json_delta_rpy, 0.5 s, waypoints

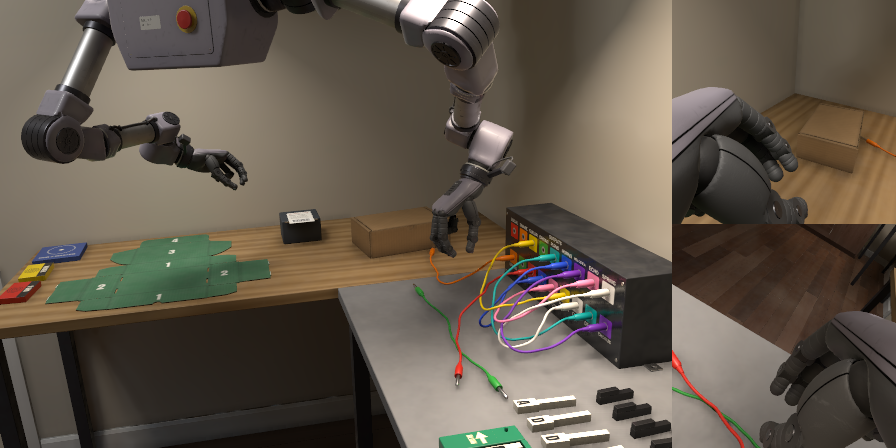R 116 -501 182, -10 -17 -98, -62 78 -7, 23, tips 15 28 124, 22 66 125, 5 66 125, -11 40 66, -27 37 59. L 258 131 253, 11 -66 -75, -97 8 -21, 22, tips 15 -28 124, 22 -65 125, 5 -66 125, -11 -40 66, -27 -38 59. Base. Camera -1009 -811 596, 85 44 -29, 44 -89 -6

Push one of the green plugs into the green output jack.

{"right": {"position": {"x": -22.8, "y": 2.3, "z": -13.5}, "rotation": {"roll": 7.6, "pitch": -1.7, "yaw": 5.9}, "thumb": {"thumb_x": 0.0, "thumb_y": 0.1, "thumb_z": 0.0}, "middle": {"middle_x": 0.0, "middle_y": 0.7, "middle_z": 0.2}, "ring": {"ring_x": -0.1, "ring_y": -0.1, "ring_z": -0.1}, "little": {"little_x": 0.1, "little_y": 0.0, "little_z": -0.6}}, "left": {"position": {"x": 0.0, "y": 0.1, "z": 0.0}, "grip": 0.24, "thumb": {"thumb_x": -0.2, "thumb_y": -0.1, "thumb_z": 0.6}, "index": {"index_x": -0.1, "index_y": 0.1, "index_z": 0.0}, "middle": {"middle_x": 0.0, "middle_y": -0.7, "middle_z": -0.8}, "ring": {"ring_x": 0.0, "ring_y": 0.0, "ring_z": 0.1}, "little": {"little_x": -0.1, "little_y": -0.3, "little_z": -0.5}}, "base": {"forward": -0.3, "left": 0.2, "turn_left": 0.0}}
